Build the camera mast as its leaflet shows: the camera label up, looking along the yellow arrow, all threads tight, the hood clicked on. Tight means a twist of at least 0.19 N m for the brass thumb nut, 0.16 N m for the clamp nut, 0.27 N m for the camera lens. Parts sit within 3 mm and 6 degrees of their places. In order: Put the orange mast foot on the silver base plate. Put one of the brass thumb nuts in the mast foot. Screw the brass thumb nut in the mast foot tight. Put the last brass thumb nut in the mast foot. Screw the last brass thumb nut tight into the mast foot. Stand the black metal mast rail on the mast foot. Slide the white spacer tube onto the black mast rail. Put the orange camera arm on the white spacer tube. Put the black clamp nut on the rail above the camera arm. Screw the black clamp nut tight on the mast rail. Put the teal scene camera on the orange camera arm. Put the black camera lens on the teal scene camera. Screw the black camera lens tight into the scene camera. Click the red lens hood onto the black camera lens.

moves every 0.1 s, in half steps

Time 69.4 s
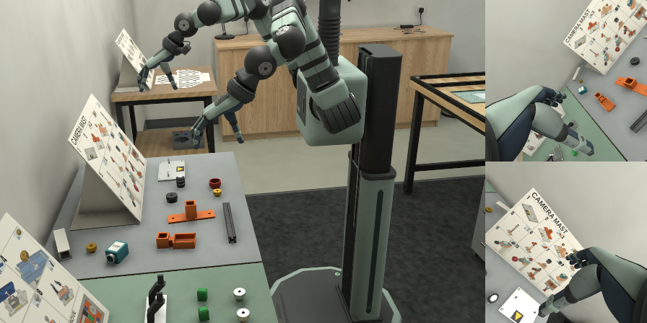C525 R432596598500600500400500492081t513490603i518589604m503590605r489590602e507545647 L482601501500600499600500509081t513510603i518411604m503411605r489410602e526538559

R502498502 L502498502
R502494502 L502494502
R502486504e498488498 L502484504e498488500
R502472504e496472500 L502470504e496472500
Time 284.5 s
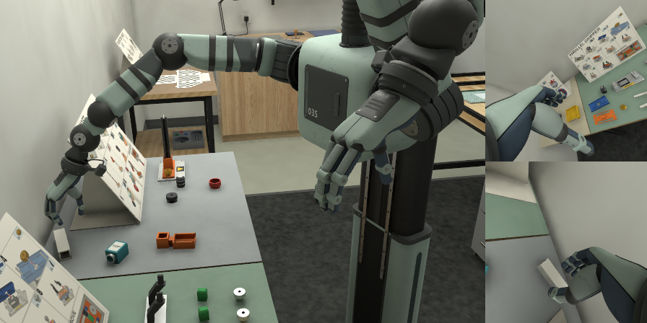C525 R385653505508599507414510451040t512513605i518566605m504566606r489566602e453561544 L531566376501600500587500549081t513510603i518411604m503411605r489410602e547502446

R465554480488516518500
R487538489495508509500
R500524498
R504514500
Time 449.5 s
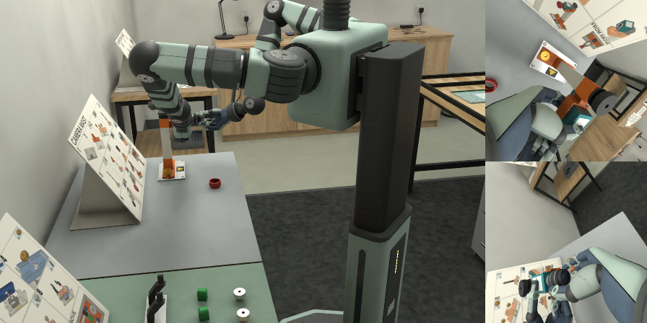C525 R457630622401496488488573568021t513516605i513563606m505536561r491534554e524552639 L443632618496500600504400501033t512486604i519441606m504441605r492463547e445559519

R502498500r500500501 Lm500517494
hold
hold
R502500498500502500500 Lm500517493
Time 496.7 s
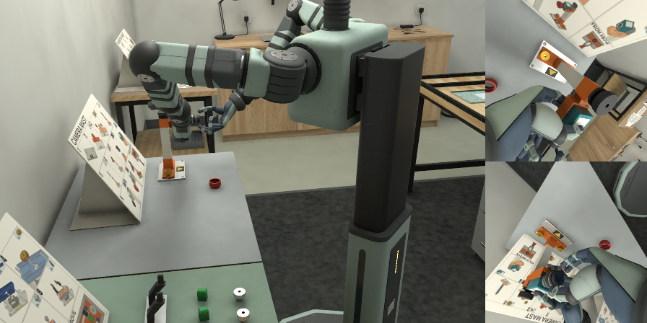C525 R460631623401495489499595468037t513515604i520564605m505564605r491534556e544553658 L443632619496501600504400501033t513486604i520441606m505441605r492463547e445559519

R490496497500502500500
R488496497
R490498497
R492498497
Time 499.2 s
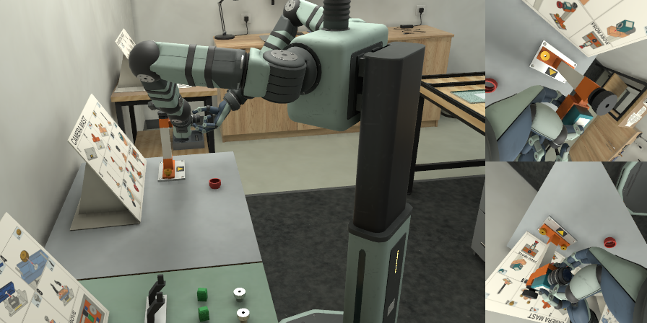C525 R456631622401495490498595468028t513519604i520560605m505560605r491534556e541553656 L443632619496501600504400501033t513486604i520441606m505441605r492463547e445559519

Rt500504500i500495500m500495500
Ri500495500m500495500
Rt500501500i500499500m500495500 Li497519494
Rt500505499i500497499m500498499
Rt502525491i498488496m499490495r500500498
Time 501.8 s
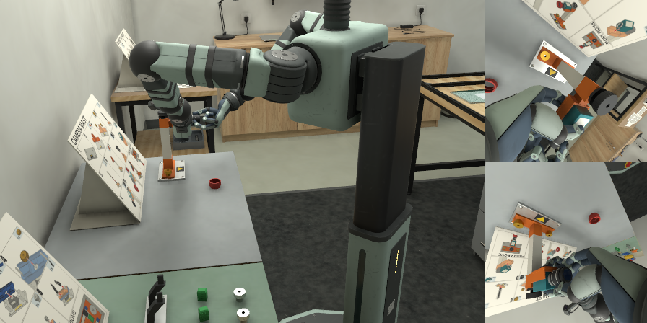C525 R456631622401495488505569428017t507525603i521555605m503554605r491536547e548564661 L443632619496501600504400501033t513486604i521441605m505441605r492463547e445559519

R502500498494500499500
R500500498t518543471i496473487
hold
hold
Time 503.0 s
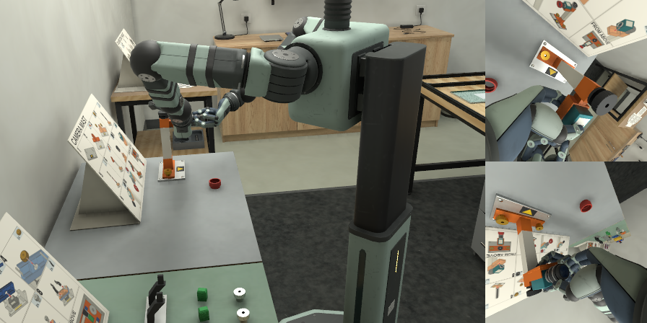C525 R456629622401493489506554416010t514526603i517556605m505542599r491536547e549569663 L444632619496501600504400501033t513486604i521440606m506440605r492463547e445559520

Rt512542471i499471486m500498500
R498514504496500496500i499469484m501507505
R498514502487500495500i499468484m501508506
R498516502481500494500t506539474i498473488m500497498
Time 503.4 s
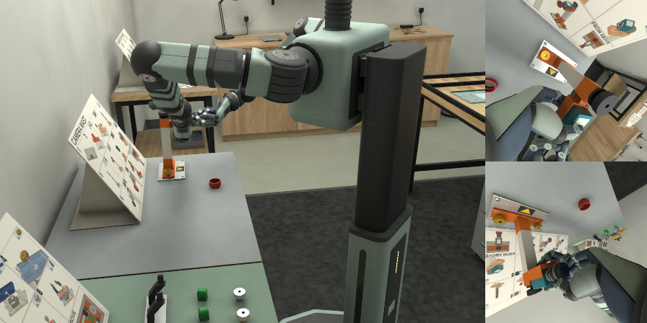C525 R456629622401493488507550414009t514528603i519558606m505541599r491536547e550570663 L444632619496501600504400501033t513486604i521440606m506440605r492463547e445559520

R498516502477500495500
R498516502481500496500
R499516506489502495500t512538474i493471487m498489495 Lm499518493
Rt512534477i493475489
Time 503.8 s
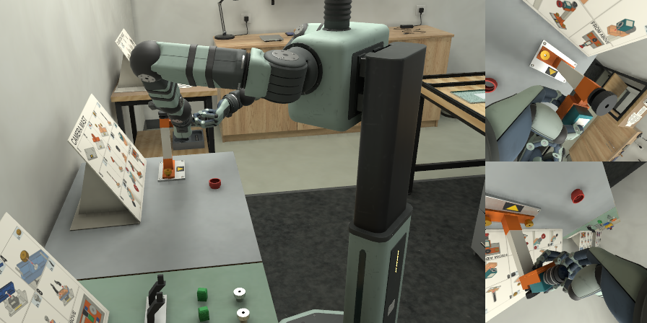C525 R456629621401494487509537408000t506537599i522550604m506544600r491536547e550574663 L444632619496501600504400501033t512485604i521440606m506440606r492463547e445559520

Rm497485493
Rt513533477i494475488m498483490
Rt514534476i494474487
R500500500500500500500m498482489
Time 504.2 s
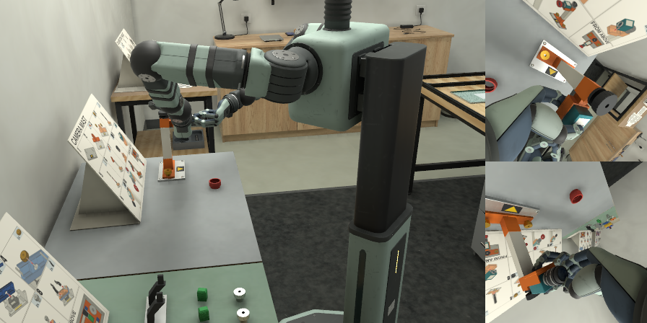C525 R456630621401495487510537408000t504540599i520548605m505545603r491536547e550574663 L444632619496501600504400501033t513485604i521440606m506440606r492463547e445559520

Ri495475487m498481488
Rt512526480m498476485
Rt509521483m497473483
Rt509520484
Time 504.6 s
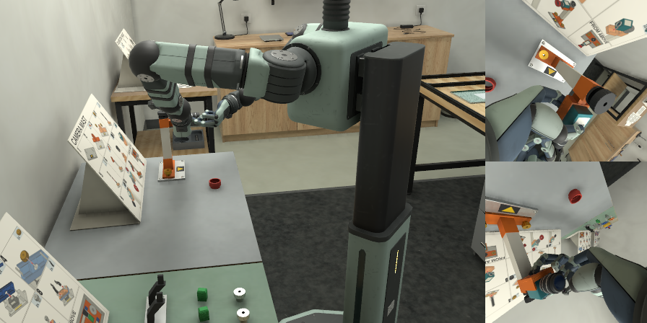C525 R456630620401495486511536407000t510552594i518538601m506550606r491536547e550574663 L443631619496500600504400500033t514486604i521440606m505441606r492463547e445559520

Ri496485491m497473482
R502498500500500500500m497472482
Rt508518485i496484491
R502498502i497486491
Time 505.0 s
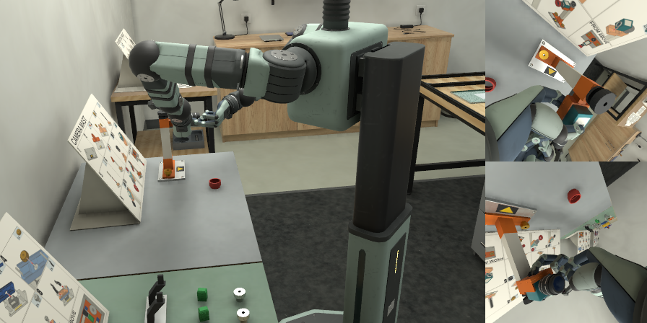C525 R456630619401496486512536407000t510554593i518536601m506550607r491536547e550575663 L443631619496500600504400500033t514486604i521440606m505441606r492463547e445559520

Rt507517486 Lt502465488
R504498498500500500500
hold
Rt507516487i498487491
Ri499488491
Rt506516487m497472481
Rt505512492i501491493m497476484r500500501
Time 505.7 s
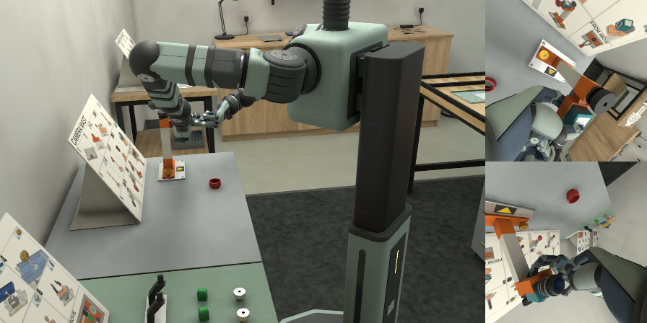C525 R456630618401496486512535407000t509555593i517534600m506550607r491536547e550575663 L443632619496500600504400500033t514486604i521440606m505441606r492463547e445559519

Rt502493505i504506500m499490493r500499504
Rt500470512i506523504m499508498r500500505
Rt499461513i505525504m499514499r500498507
Ri506527503r500498506
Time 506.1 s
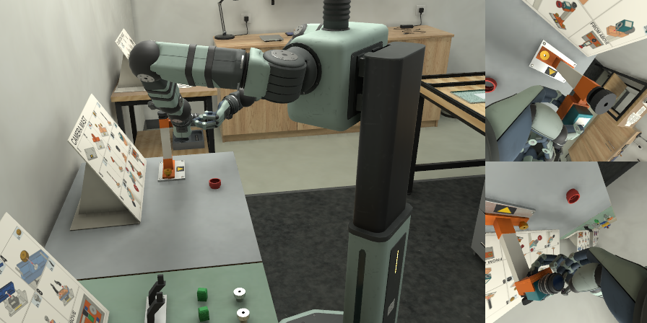C525 R457630618401496485512535407001t508540601i522551603m505556605r491536552e550575663 L443631619496500600504400500033t514486604i521440606m505441606r492463547e445559519

Rt503469505i502514501r500499503 Lm499518492
Rt506472501i500505501m500503500r500499502
R495496511t509472499i498499501 Lt501465488
Rt509472498m500499500
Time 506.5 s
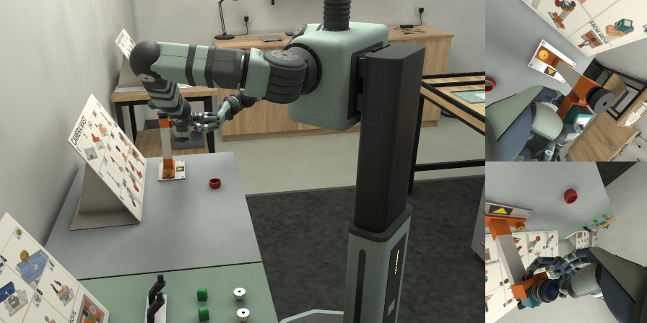C525 R457630616401496485513535407025t508527604i523564604m505565606r491534556e550575663 L443631619496500600504400500033t514486604i521440606m505440606r492463547e445559520

Rt510472497i498499500
Rt509473498m500499499
Rt509472499
Rt509473500i499500501
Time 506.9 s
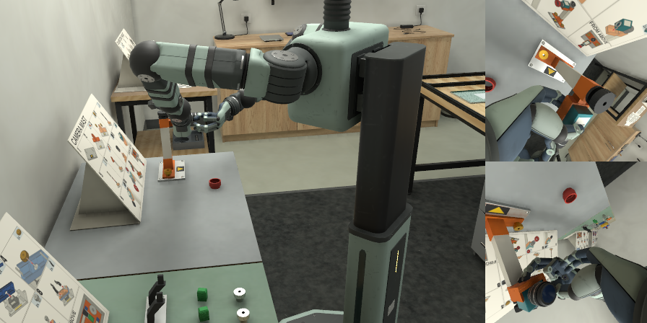C525 R457630615401496485513535407025t513526601i521563604m505563605r491533556e550575662 L443631619496500600504400500033t514485604i521440606m505440606r492463547e445559520

Rt510473500
Lt501466488
hold
Rt509473501
hold
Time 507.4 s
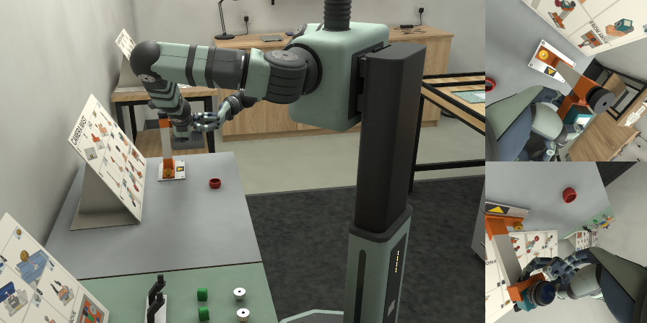C525 R457630615401496485513535407025t514526602i520563605m505564605r491533556e550575662 L443631619496500600504400500033t514485604i521440606m505440606r492463547e445559520

R498500518502504502500t509474501
R507500505502502502500t509476500
R516500502500498500500t508479499
R525502509
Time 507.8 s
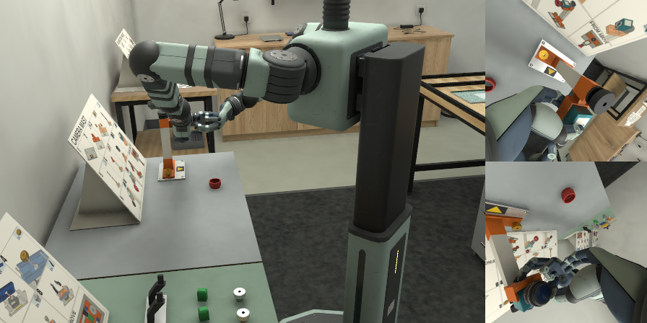C525 R459630614401496485512536407037t515514602i520563605m505564605r491533556e550574663 L443632619496500600504400500033t513486604i521440606m505440606r492463547e445559520

R524506529500502500500
R514508555504508504500t506491500
R508510553 Lt501466488
R502510534t511490501
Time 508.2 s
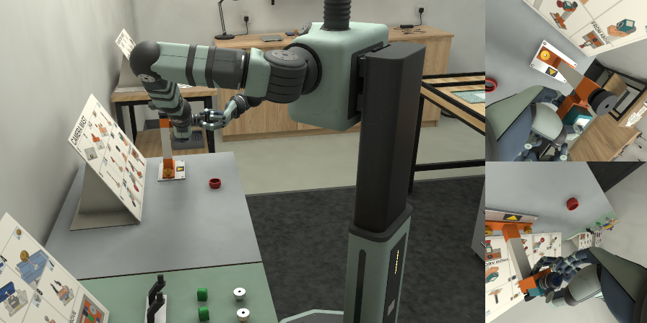C525 R462631623401495488509538408045t519506602i520563605m505564605r491533556e555574665 L444632619496501600504400501033t512486604i520441606m505440606r492463547e445559519

Rt498505502 Li498519494
R502496498t493509502 Lt503465488
Rt493509502
Rt496506501
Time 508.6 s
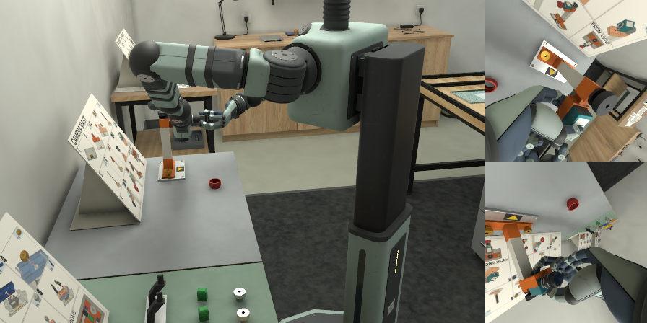C525 R462631623401495488509538408038t514513604i520563605m505564605r491533556e555574665 L444632619496501600504400501033t512486604i521441606m505441606r492463547e445559519

hold
Lt503465488
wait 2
Lt504465488
R496498498500502500500
R485498496
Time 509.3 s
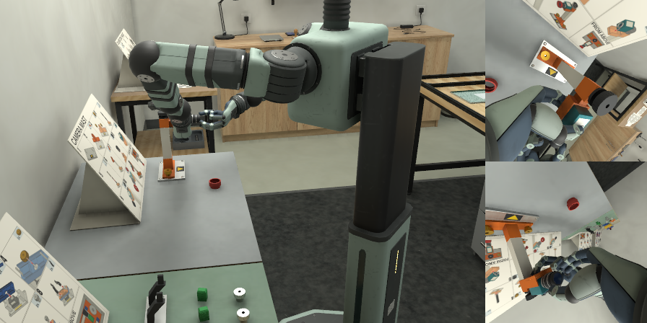C525 R461631623401495489508537408036t513515605i520563605m505564605r491533556e555574665 L443632619496501600504400501033t512486604i521441606m505441606r492463547e445559519

R479496494
R479496494
R483498496
R490498497
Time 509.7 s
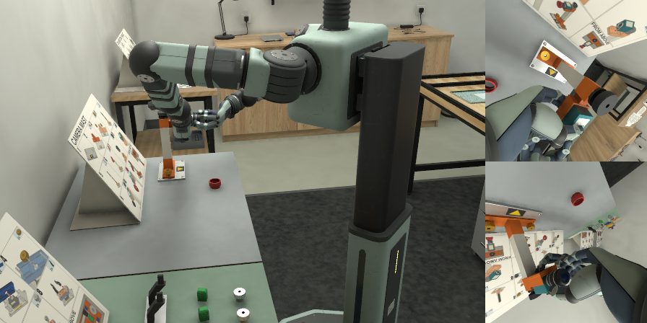C525 R457631622401495489508537408036t513515605i520563605m505564605r491533556e552575663 L443632619496500600504400501033t512486604i521441606m505441606r492463547e445559519

R496498498
hold
hold
Lt504465488
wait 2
Rt499499500i500501500
R502500498502500500500m500501500
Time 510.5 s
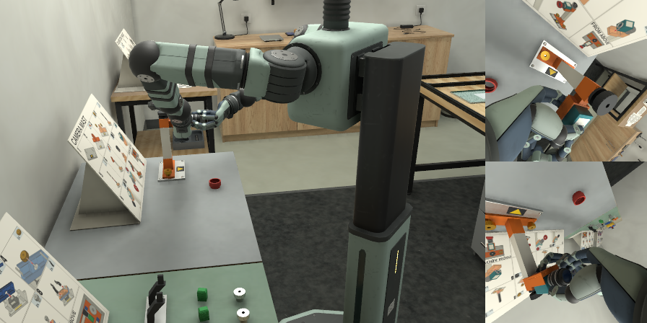C525 R456631622401495489508538408036t513515605i520564605m505564605r491533556e551575663 L443632619496501600504400501033t513486604i521441606m505441606r492463547e445559519

R502500500508500499500
R502500500530502502500
R502498498555504506500
R502498498567504508500
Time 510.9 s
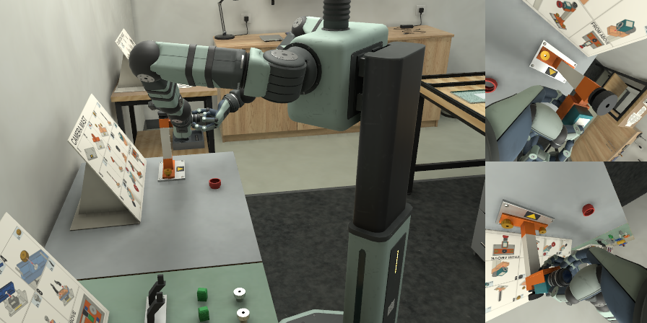C525 R456631622401495490505562422037t512515605i520564605m505564605r491533556e549568663 L443632619496501600504400501033t513486604i521441606m505441606r492463547e445559519

R502498498571504508500 Lt504465488
R502498500571504508500
R502498500565504506500
R502498500543502503500
